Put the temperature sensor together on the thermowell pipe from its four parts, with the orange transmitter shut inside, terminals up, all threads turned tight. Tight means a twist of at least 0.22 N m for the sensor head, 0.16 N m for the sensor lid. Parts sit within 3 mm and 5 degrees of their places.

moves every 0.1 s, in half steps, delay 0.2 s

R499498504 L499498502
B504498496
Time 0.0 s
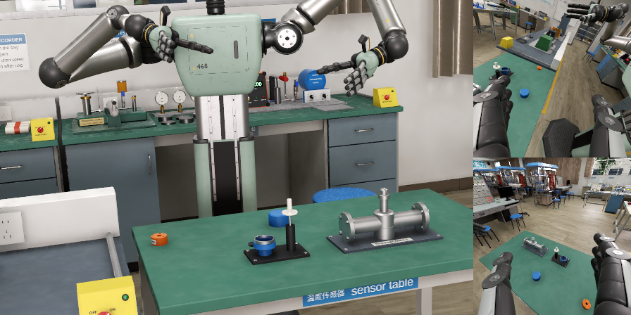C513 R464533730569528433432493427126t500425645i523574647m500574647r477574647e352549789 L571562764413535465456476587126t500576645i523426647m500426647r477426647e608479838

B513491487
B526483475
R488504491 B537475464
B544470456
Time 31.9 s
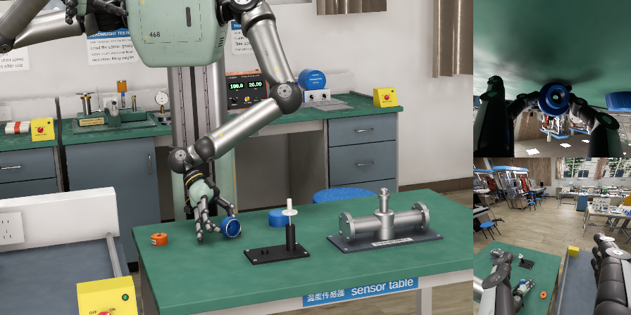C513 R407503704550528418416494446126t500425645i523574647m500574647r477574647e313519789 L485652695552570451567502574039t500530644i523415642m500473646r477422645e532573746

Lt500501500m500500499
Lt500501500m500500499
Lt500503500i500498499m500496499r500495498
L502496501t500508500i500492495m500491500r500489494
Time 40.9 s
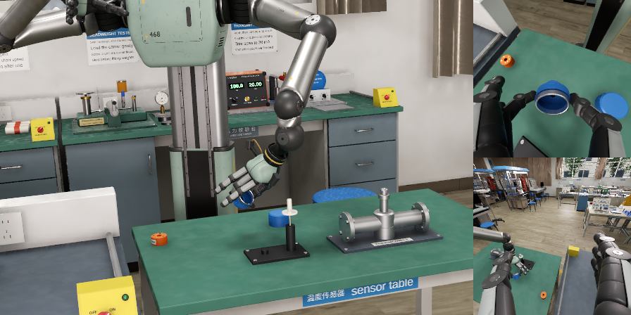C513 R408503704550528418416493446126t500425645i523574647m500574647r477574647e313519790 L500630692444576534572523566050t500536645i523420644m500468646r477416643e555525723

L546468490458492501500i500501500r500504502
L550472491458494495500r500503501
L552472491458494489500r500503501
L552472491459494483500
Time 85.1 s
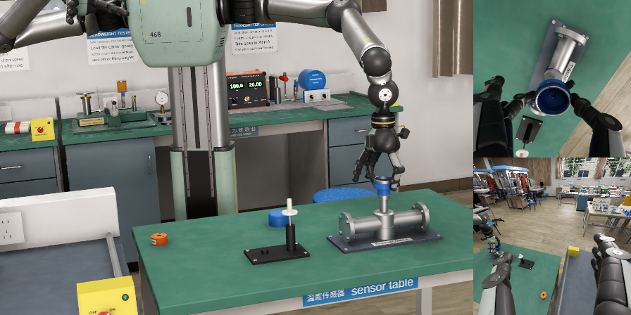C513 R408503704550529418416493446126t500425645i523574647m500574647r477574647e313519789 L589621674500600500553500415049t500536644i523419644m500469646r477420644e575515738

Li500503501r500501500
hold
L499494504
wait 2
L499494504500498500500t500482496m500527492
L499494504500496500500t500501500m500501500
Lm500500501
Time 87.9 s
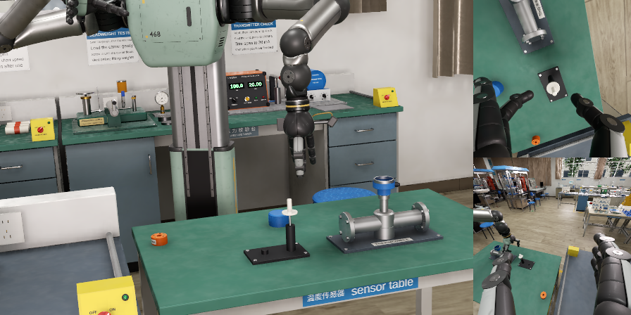C513 R407503704550529418416494446126t500425645i523574647m500574647r477574647e313519789 L532609659500600495480496402060t500540644i523403634m500462646r477397629e560510724

L485536500
L497518503
hold
hold
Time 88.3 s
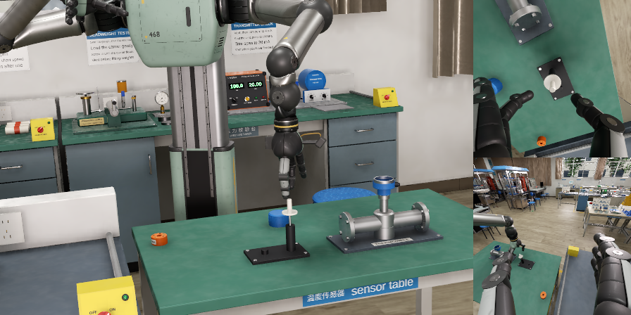C513 R407503704550528418416494446126t500425645i523574647m500574647r477574647e313519789 L527617658500600501476500403060t500540644i523402633m500462646r477397629e552514719

hold
hold
hold
hold
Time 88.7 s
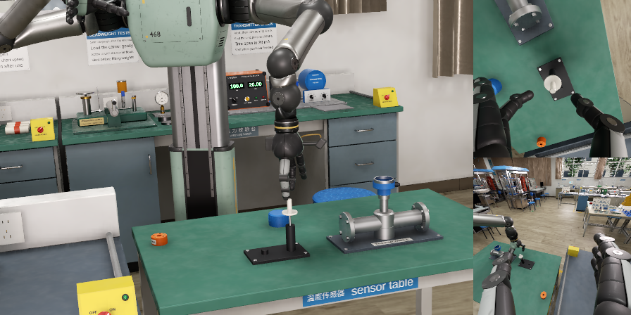C513 R407503704550528418416493446126t500425645i523574647m500574647r477574647e313519789 L527617658500600500476500403060t500540644i523402633m500462646r477397629e552514719

hold
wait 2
L501500502
hold
L501500502
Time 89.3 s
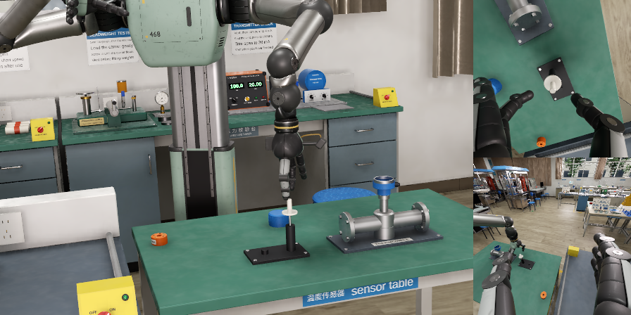C513 R407503704550528418416493446126t500425645i523574647m500574647r477574647e313519789 L527617658500600500476500403060t500540644i523402633m500462646r477397629e552514719

hold
hold
L499500502t500498500m500502500
L499502502t500495500m500505500
L499504502
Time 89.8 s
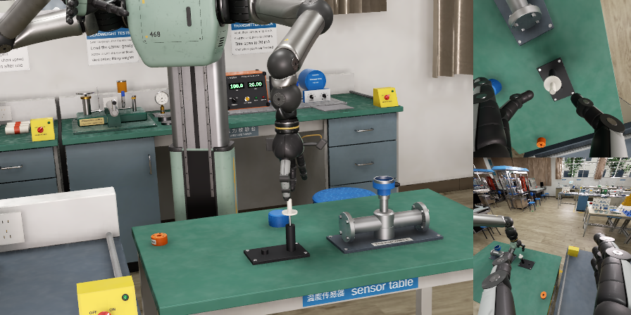C513 R407503704550528418416493446126t500425645i523574647m500574647r477574647e313519789 L527618658500600500476500403060t500540644i523402633m500462646r477397629e552514719

L499504502t500495500m500505500
L499504502t500496500m500505500
L499506504t500496500m500505500
L499508504t500496500m500505500
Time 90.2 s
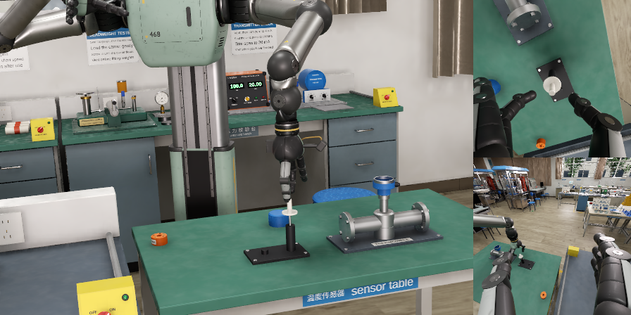C513 R407503704550528418416494446126t500425645i523574647m500574647r477574647e313519789 L527619657500600500476500403051t500535645i523402633m500467647r477397629e552515719

L501508504t500496500m500505500
L501506502t500496500m500505500
L499506502t500496500m500505500
L499506502t500496500m500505500
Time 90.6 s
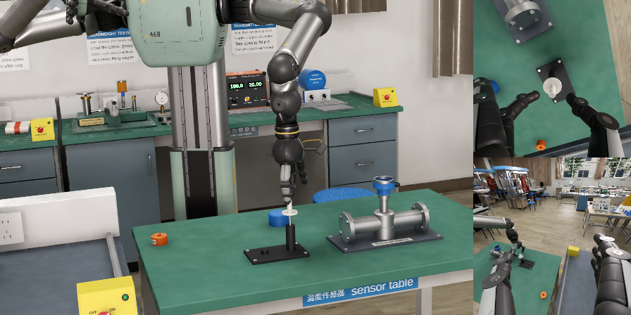C513 R407503704550528418416494446126t500425645i523574647m500574647r477574647e313519789 L527621658500600500476500403041t500531645i523402633m500473647r477397629e551516719

L499506502t500496500m500505500
L499506502t500496500m500505500
L499504504t500496500m500505500
L499504504t500496500m500505500
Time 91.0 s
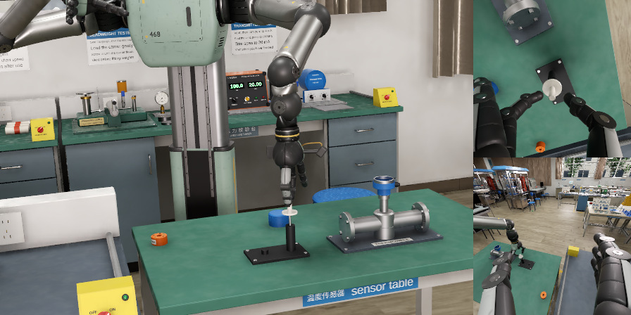C513 R407503704550528418416494446126t500425645i523574647m500574647r477574647e313519789 L527623657500600500476500403030t500527645i523402633m500479647r477397629e550517719

Lt500496500m500505500
L501500502t500496500m500505500
Lt500496500m500505500
Lt500496500m500505500
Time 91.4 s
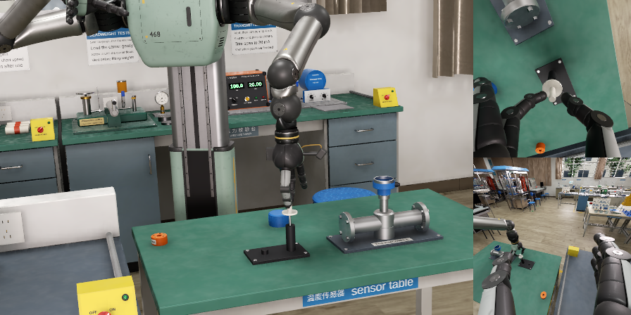C513 R407503704550528418416494446126t500425645i523574647m500574647r477574647e313519789 L527624658500600500476500403021t500523645i523402633m500484647r477397629e550517719

Lt500496500m500505500
Lt500496500m500505500
Lt500496501m500505500
Lt500501500m500501499
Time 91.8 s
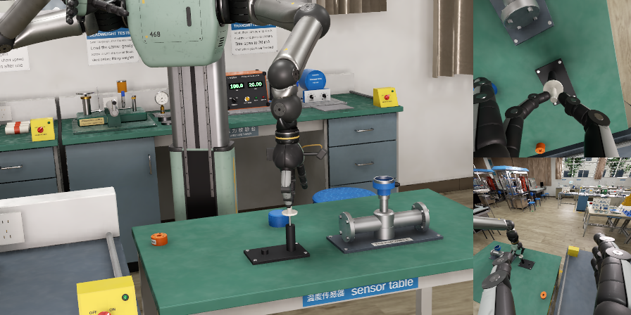C513 R407503704550528418416494446126t500425645i523574647m500574647r477574647e313519789 L527624657500600500476500403011t500519645i523402633m500490647r477397629e550518719

Lt500498499i500496496m500506497
Lt500494497i500498499m500510495r500503503
Lt500492497i500502502m500513494r500507506
L499496502t500492497i500505504r500507506
L499480504i500507505r500507506
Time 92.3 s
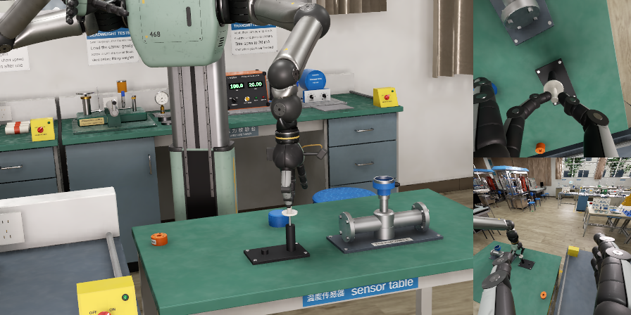C513 R407503704550528418416494446126t500425645i523574647m500574647r477574647e313519789 L527624658500600500476500403008t500518645i523402634m500492646r477398630e550518719

L499460504t500492497i500506504m500511495r500507505
L499432502i500504503r500506504
L501414502i500506503r500505503
L505408503i500505503r500505503e514450504
